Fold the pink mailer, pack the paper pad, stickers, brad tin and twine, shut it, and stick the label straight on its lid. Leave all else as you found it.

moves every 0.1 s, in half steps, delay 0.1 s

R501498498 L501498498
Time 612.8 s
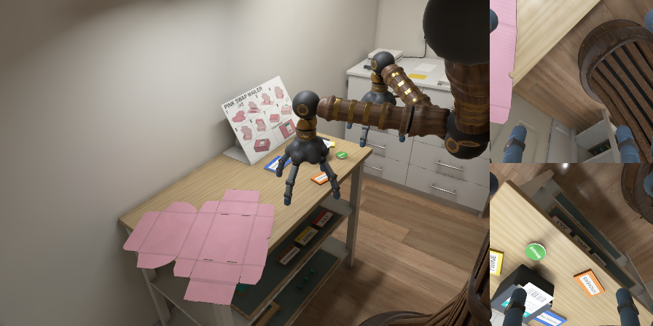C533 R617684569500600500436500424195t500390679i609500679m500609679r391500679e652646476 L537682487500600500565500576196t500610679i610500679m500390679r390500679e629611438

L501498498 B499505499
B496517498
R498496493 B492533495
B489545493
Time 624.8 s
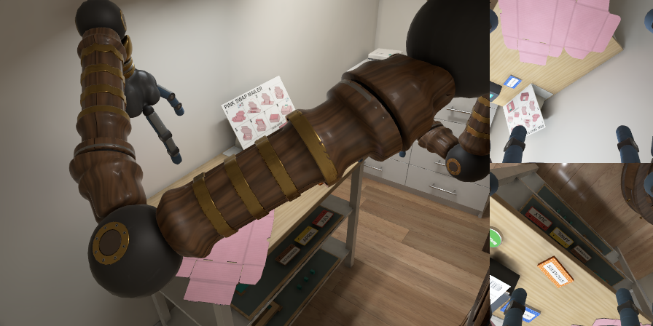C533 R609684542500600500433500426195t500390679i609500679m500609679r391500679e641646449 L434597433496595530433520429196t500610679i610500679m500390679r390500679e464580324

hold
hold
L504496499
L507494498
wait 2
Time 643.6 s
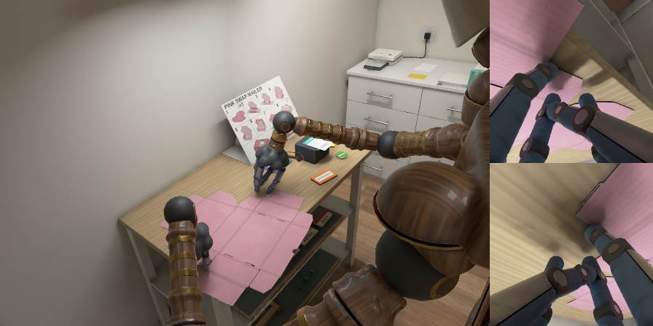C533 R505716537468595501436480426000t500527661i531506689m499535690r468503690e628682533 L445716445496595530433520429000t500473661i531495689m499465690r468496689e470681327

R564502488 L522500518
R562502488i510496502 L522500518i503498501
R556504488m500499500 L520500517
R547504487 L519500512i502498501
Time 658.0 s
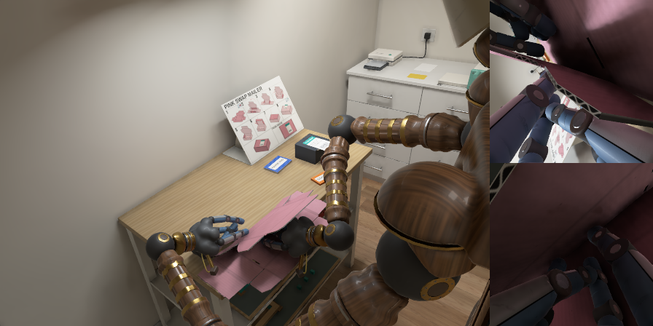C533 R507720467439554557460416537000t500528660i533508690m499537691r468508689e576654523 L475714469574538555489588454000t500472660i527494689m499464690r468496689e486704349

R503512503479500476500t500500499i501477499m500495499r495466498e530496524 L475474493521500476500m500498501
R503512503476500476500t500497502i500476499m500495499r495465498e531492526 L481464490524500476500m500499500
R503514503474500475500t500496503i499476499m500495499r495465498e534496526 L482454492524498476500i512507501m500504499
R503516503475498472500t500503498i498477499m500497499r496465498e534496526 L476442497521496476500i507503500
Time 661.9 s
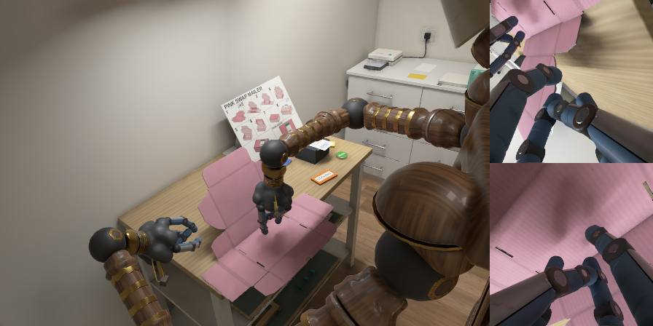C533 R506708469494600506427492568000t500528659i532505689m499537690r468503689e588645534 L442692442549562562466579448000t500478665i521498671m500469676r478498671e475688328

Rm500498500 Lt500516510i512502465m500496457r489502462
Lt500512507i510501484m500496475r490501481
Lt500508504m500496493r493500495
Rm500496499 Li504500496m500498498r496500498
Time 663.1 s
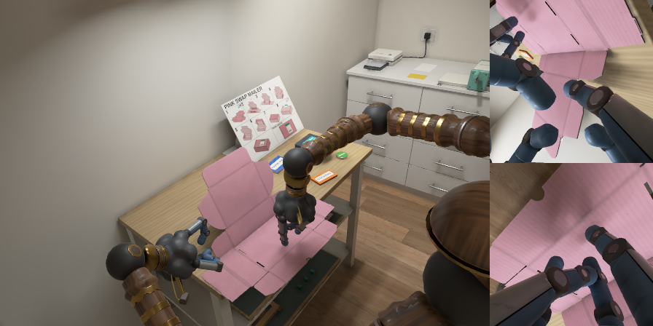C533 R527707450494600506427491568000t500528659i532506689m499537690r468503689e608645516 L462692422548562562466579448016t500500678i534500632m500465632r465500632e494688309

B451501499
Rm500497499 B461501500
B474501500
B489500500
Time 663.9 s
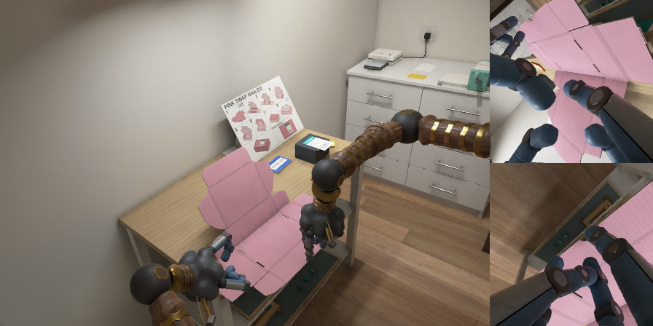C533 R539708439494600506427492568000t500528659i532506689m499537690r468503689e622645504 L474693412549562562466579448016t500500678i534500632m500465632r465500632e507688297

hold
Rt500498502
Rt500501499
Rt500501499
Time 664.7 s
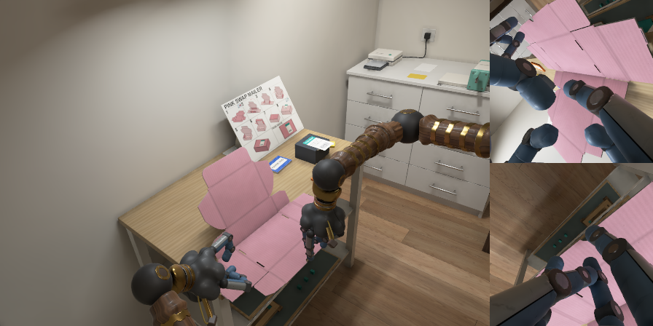C533 R537707441494600506427492568000t500529659i532506689m499537690r468503689e621645503 L476693412546563562468577445016t500500678i534500632m500465632r465500632e508689296

R435490577e490482498 L538514528481470503500
R432490580e485480495 L540514526481470503500
R433488579e483482493 L545516524483468502500
R436490576501496504500e482486492 L555518523484468503500
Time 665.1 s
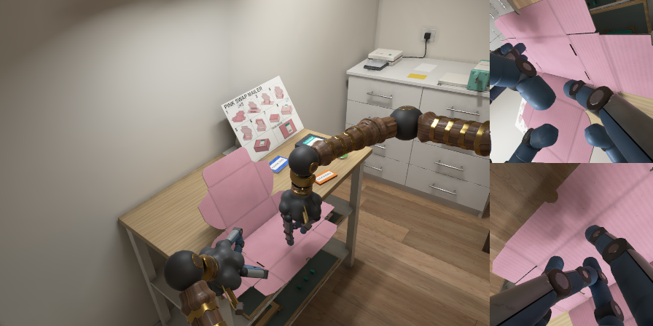C533 R522705458495600505427493568000t500529659i532506689m499537690r468503689e618641503 L484697417530573562482568429016t500500678i534500632m500465632r465500632e512693295

R450494561503484506500 L567522521488468505500
R469498541502472509500 L575524518491466505500
R485502522502466511500 L585526517494464505500e551550503
R495504512502464511500 L593526516497464505500e558556507
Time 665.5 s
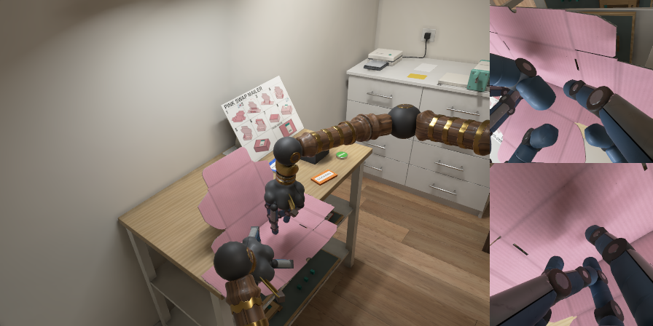C533 R513705468489599504417488554000t500529659i532506689m499537690r468503689e619640503 L499703422511578562499562422016t500500678i534500632m500465632r465500632e521703295

R497506508501464510500 L596528514498466504500e566560516
R497506508501464510500 L597530515497466505500e568560525
R495504510501464510500 L595530516498464507500e569554532
R497504508501464510500 L593530516498464507500
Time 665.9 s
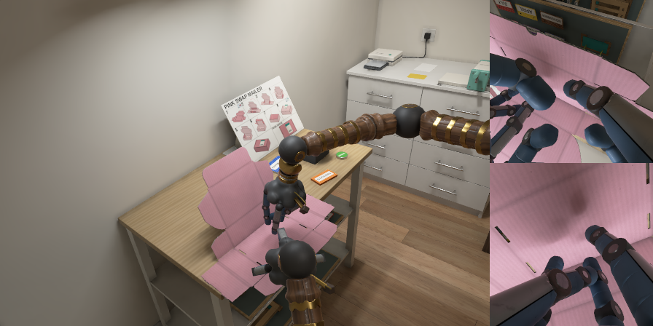C533 R512706470481598501406482529000t500529659i532506689m499537690r468503689e623641505 L519709425491578561518562424016t500500678i534500632m500465632r465500632e537716299

R498504510501464510500 L577530523502468509500
R497504511501464510500 L560532534508472512500
R495506510500464508500e512508505 L552532540512474513500
R494506508500466508500e512506505 L549532539512476513500
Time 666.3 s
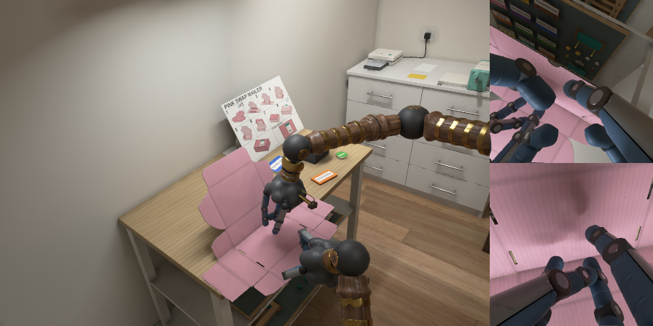C533 R510708472475597495403475502000t500529659i532506689m499537690r468503689e627643507 L532716432471573561530568433016t500500678i534500632m500465632r465500632e553725304

R494504508501466510500e515510505 L549532539512476513500
R495506510501464510500e514514504 L546530539512476513500
R495504510501464510500 L522522537509482510500
R492504510501464510500 L495510534505492506500
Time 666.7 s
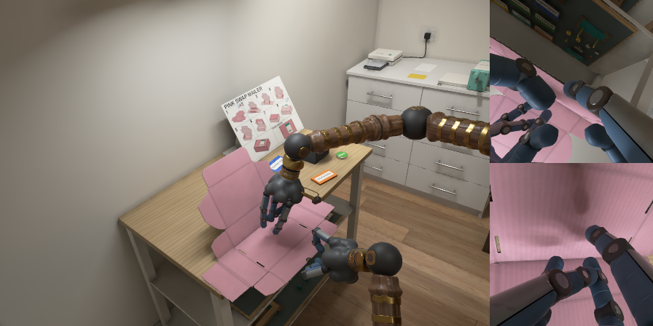C533 R509709474471595488408468476000t500529659i532506689m499537690r468503689e630646508 L540722441455565561533576444016t500500678i534500632m500465632r465500632e561729309

R492506510502464509500 L480504529
R493506507500466508500 L475502526
R493504507500466508500 L472500525t500499500e534510532
R492504510501464510500 L473500524e537512532
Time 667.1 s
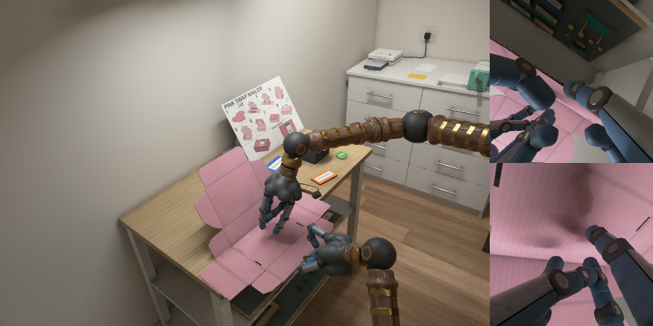C533 R507711476469593480420463453000t500529659i532506689m499537690r468503689e631649508 L535723447454565561533576445015t500500678i534500632m500465632r465500632e567731315

R492504510501464510500 L484498515e522506521
R491504508502466509500 Le505502506
R494502503503478506500 Lt500501501
hold
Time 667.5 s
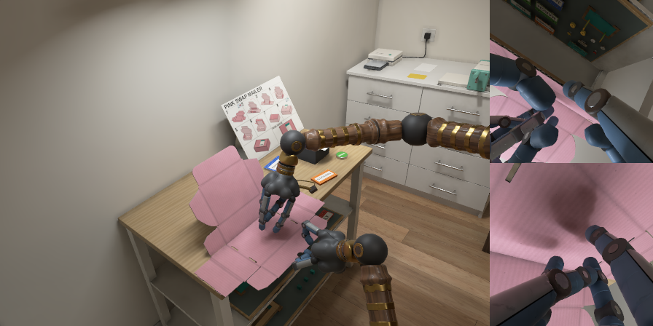C533 R505712477469591474436459435000t500529659i532506689m499537690r468503689e631650507 L533723449454564561533576445015t500500679i534500632m500465632r465500632e570732318

hold
hold
Lt500500499
hold
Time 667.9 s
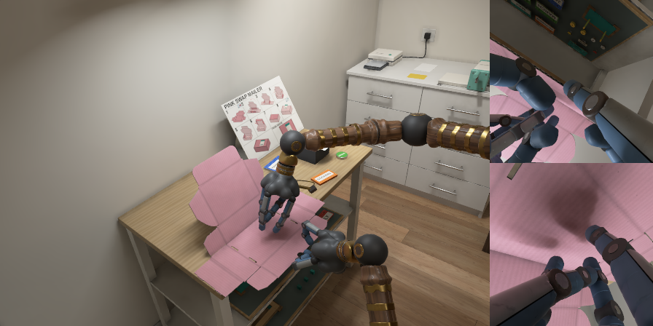C533 R505712477469591474436459435000t500529659i532506689m499537690r468503689e631651507 L533723449454564561533576445015t500500679i534500632m500465632r465500632e569732317

L500500497
R499496499
L500500497
hold
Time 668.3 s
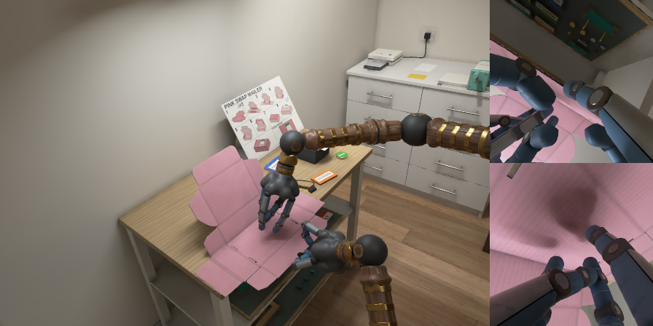C533 R505711477469591474436459435000t500529659i532506689m499537690r468503689e630650507 L532723449454564561533576445015t500500678i534500632m500465632r465500632e569732317

hold
hold
R476506519 L502508482503496503500
R453514534e452496476 L503520465507490507500
R462522523e460500479 L487528458509486510500
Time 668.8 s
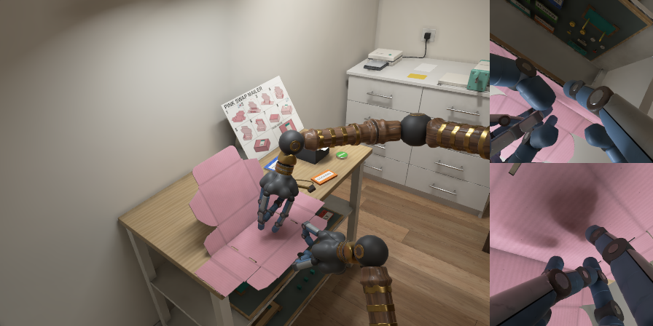C533 R501713481469591474436459435000t500529659i532506689m499537690r468503689e626650504 L533724447451562561533578447015t500500678i534500632m500465632r465500632e564730310

R487528506e482508489 L469530466511484512500
R503532500 L456518499508488509500
R504528502 L453504531
R503524500 L470500530
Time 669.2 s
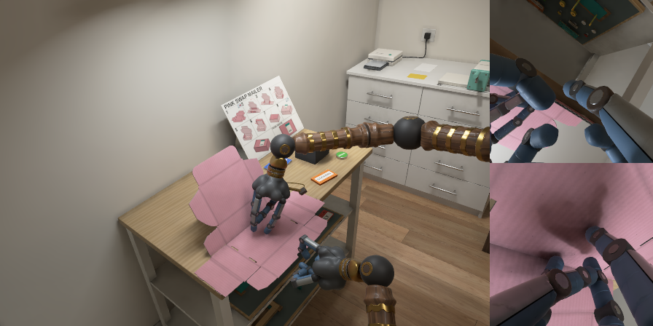C533 R498717482469591473436459435000t500529659i531509689m499537690r468505689e624652503 L525729444441554560532584455015t500500678i534500632m500465632r465500632e561729306

Ri502495501 L488500511500500500500
R499522496501500499500r500496500 L497500500
Ri502493501r499495500
Ri502492501r499494501
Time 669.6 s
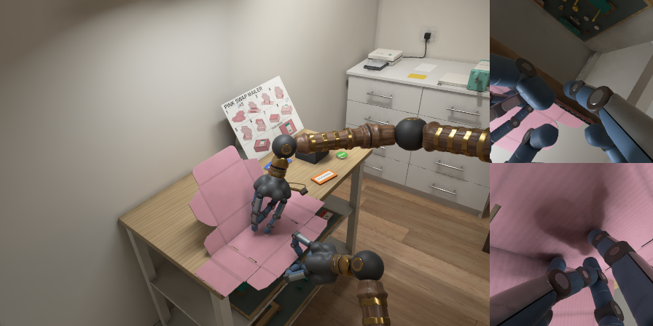C533 R498718483468591472436458435000t500529659i531511689m499537690r469507689e625652503 L522729446441554559532584455015t500500678i534500632m500465632r465500632e562729308

Ri502491501r499494501
Ri503490501r499493501
Ri503489501r498493501 L499484501499502499500
Ri503488501r497492501 L494458503497506494500
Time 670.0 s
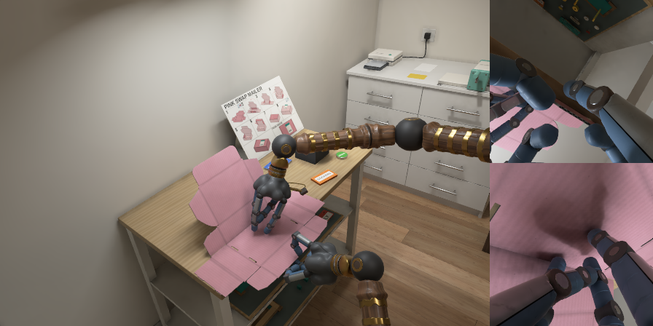C533 R498718483468591472436458435000t500529659i531510689m499537690r469506690e625652503 L522729446441555559532583455015t500500678i534500632m500465632r465500632e562729308

Ri503488501r499492500 L491440505495508491500e541514555
Ri504487501r503492499 L488442508495508491500t500499500e545514565
Ri504486501r496493500 L482454513498508491500t500498499e503502548
Rr493494501 L476462519500508494500t500495498e449486530
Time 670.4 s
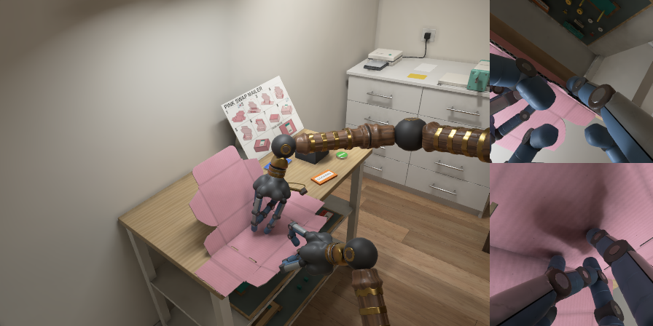C533 R498718483468591472437458435000t500529659i531509689m499537690r473503689e624652503 L520718448449561561535579450023t500508682i534500632m500465632r465500632e568731319

Ri504485501r491495501 L472462520502508496500t500492497
Ri505485501r490495501 L463468528502514496500t500491496
Ri505484501r490496500 L445478544502522496500t500490495
Ri504484501r489496500 L436496552503528497500
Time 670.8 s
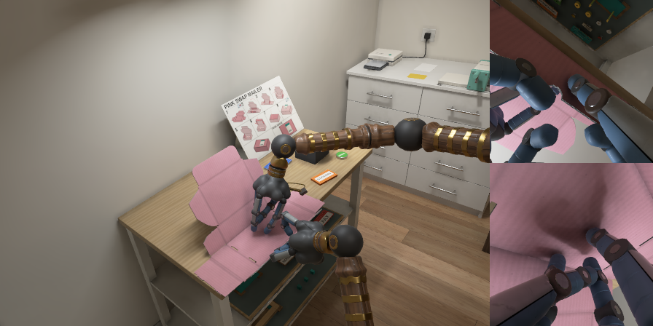C533 R498718482468591472436458436000t500529659i531508689m499537690r473502689e624652503 L515712453457563565533578446021t500506682i534500632m500465632r465500632e550725323

Ri503484501r489496500 L439520552500528497500t500492496
Ri506484502r493496499 L453526537499520499500t500491495e442466495
Ri508484502r487497502 L474516518500510500500t500495497e468482494
Rr496498501 Lt500497498e489494499
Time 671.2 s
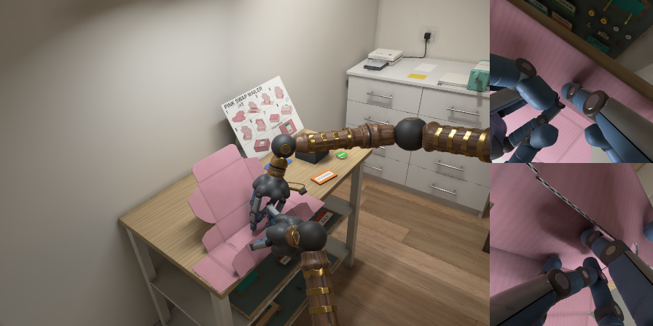C533 R497717483468591473436458436000t500529659i524505688m499537690r465501688e624652503 L505714462470565570525576441008t500493675i534500632m500465632r465500632e538719322

Ri510486502r497499502
Ri512486503r498500502 Lt500502501
Ri513486503r498500502 Lt500504502
Ri514487503r498500502 Lt500505503
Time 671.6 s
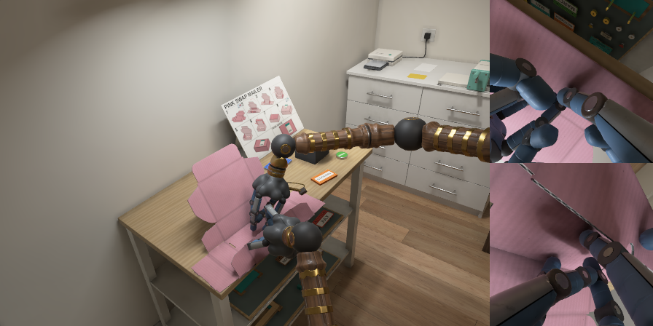C533 R497717483468591474436458436000t500529659i523504688m499537690r466501689e625652503 L505714462471564571525577441005t500490673i534500632m500465632r465500632e538719322

Ri517487503r499501501 L494504503t500507504
Ri518487503 Lt500510506
Rr497500501 Lt500512507
Ri521487504r497500501 Lt500513508
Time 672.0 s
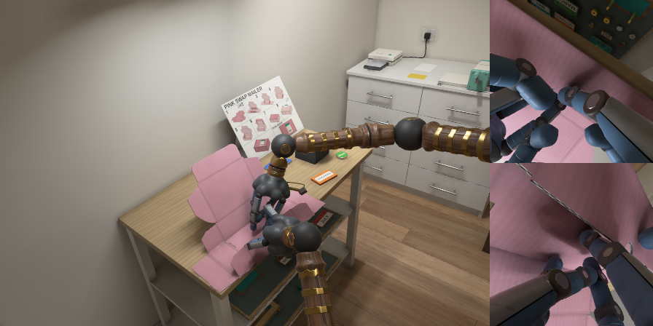C533 R497717484468591473435458436000t500529659i523504687m499537690r467503689e624652503 L505714462471564571525577441007t500492673i534500632m500465632r465500632e538719322

Ri523488505 Lt500514508
Ri525488505r499500501
L508500490500494500500t500516509
Rr499499501 L530480470501482501500t500516508
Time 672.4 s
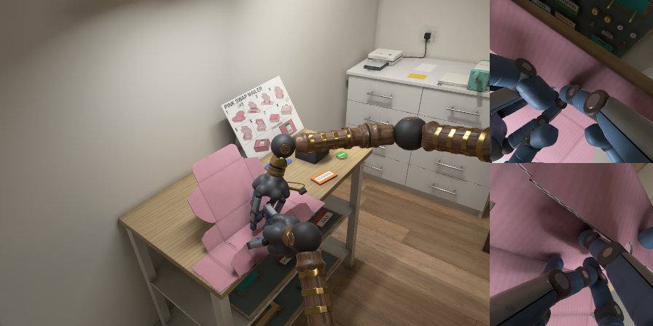C533 R497717484468591474436458436000t500529659i522504687m499537690r467504690e625652503 L504713462470564571525577441011t500496676i534500632m500465632r465500632e539719322

Ri528488505r498499500 L542466457500480500500t500513506
Ri530489505r499499500 L541464450493488498500
Ri532489505r505499498 L527468449486502496500t500504502e472484498
Ri534489505r496499500 L511472455483516493500t500492497e442468493
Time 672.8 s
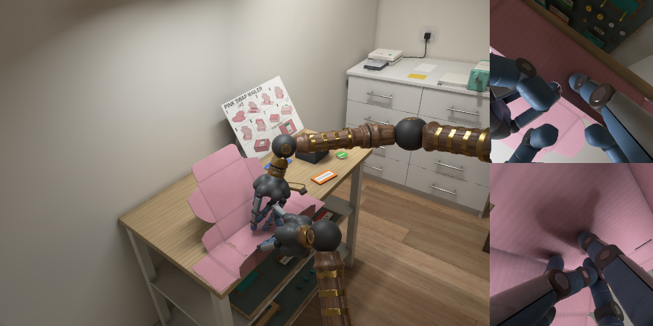C533 R498718483468591473436458436000t500529659i520505687m499537690r471503689e624652503 L513707453464565567530576442026t500511684i534500632m500465632r465500632e543722322

Ri535489505r499500500 L499474460482524492500t500489495e430458491
Ri537489505r491501502 L499476463481526490500e428454492
R508508488503502497500i539489505r492501501 L488476465481530493500t500495497
R515482487503506495500i540489505 L465478467485532498500
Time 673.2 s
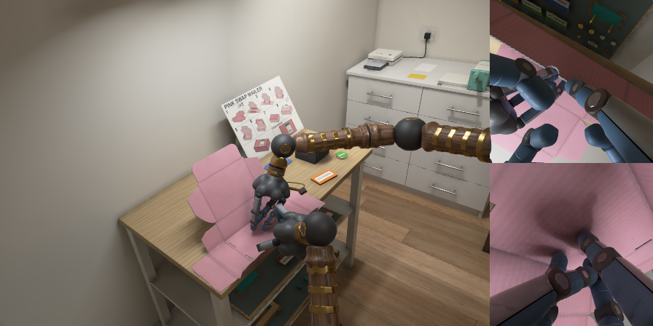C533 R498717484468591473436458436000t500529659i522505688m499537690r475503688e624652503 L514702444479575563523566428016t500501679i534500632m500465632r465500632e529713319

R520472490503514492500i535489503 L448478469487534501500
R522476494503524489500i517498500 L446478470487536501500
R522488494502528485500i491508499e493478501 L448478472487534504500
R520496495501528483500i483510498e487476498 L448478472487534504500
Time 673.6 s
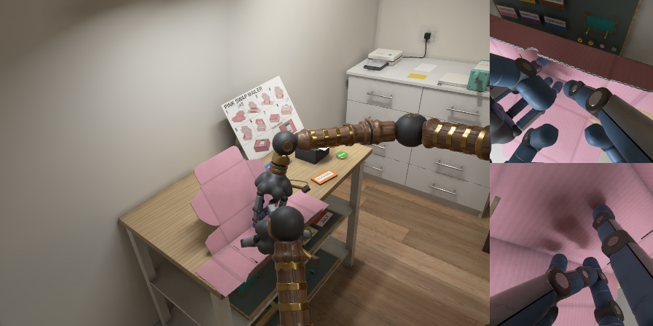C533 R502713482472593478425464445000t500529659i554495693m499537690r475504688e626648505 L504697438494581558502558419015t500500679i534500632m500465632r465500632e516702314

R519496497502528485500i486508498 L448480472489534502500
R519496497502528485500i495504499 L448480472489534502500
R521496497501530483500 L449480473487534504500
R520496498499530484500i502501500 L450480477487534504500
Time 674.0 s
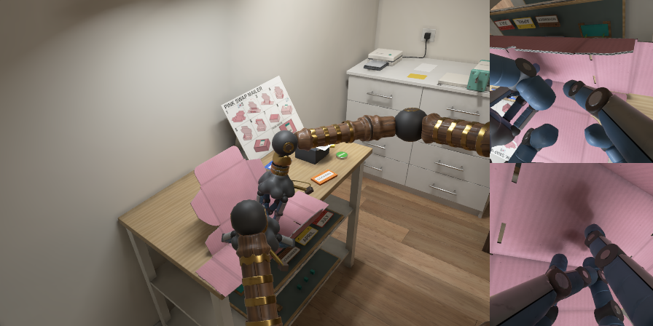C533 R506713482479597485411475463000t500529659i531505690m499537690r475504688e624644505 L492693432507586550479551416015t500500679i534500632m500465632r465500632e506689312

R517504498501526486500 L449482482487534504500
R516518499501520489500i502500500 L447484491487534504500e452426516
R510530499502512493500i505500501e488506492 L445488504486532505500e447404518
R506536500500504497500i506500501e490512492 L442490517484532506500e451402536
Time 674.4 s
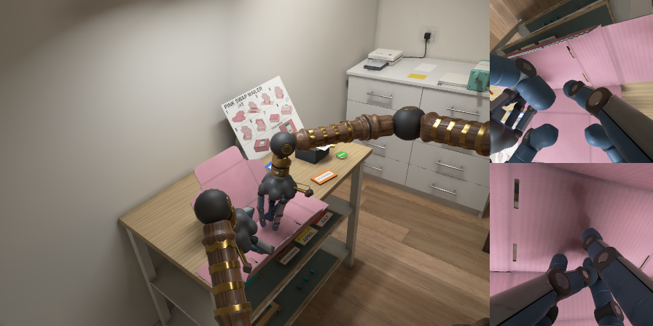C533 R509716482486598488403484480000t500529659i526505689m499537690r475504688e622643504 L480690428517591538456542421015t500500679i534500632m500465632r465500632e496672314

R503528500 L439492528484530506500e463414560
Rr489500502 L438498539484530506500e473424581
Rr487498502 L453500534487524506500
R502524493r485497503 L478500517
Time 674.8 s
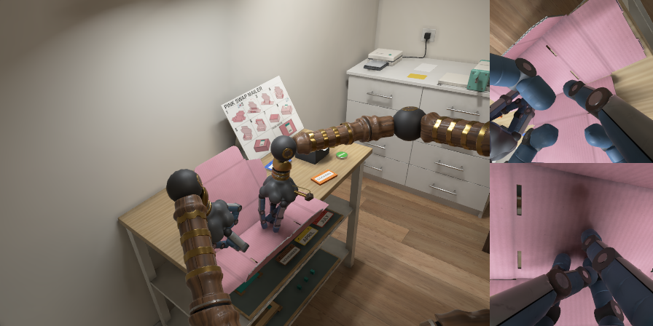C533 R509717482486599490403484481000t500529659i525505688m499537690r480506687e623643504 L467689434521595523437531429015t500500679i534500632m500465632r465500632e489656328

Rr483497503
Rr481497503
Rr480496502
Rr480496502 Lt500506503i501500505m500499505r499500505
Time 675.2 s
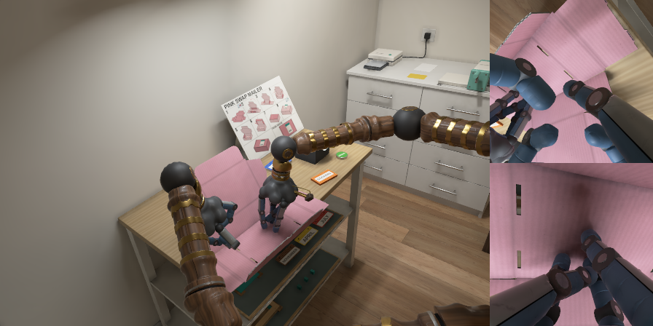C533 R509717482485599491403484481000t500529659i525505688m499537690r479505687e622643504 L466689435520596521435529430015t500500679i534500632m500465632r465500632e489655329

Rr480497501 Lt500532511i512500525m500489525r489500525
Rr484496501 Lt500571511i540500544m500460544r460500544
Rr481496504 Lt500586502i560500540m500441540r441500540
Rr480496505 Lt500577490i558500522m500442522r442500522
